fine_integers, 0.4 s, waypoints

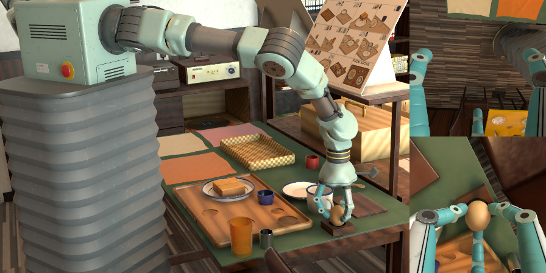R 294 -632 49, 0 0 -100, -100 5 0, 35, tips 0 -26 146, 23 13 146, -22 13 146. L 393 342 484, 0 0 -100, 0 -100 0, 142, tips 0 82 147, 71 -41 147, -71 -41 147. Base. Camera -961 -1205 702, 75 60 -30, 61 -79 -6
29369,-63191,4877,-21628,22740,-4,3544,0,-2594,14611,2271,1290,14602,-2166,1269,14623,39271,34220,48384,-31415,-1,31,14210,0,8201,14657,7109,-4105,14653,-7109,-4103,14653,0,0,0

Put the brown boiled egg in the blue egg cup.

29235,-62792,7628,-21625,22739,3,2137,0,-2095,14443,1719,944,14414,-1719,1000,14477,39276,34225,48380,-31423,-3,16,14210,0,8202,14656,7109,-4105,14653,-7109,-4103,14653,1,0,4
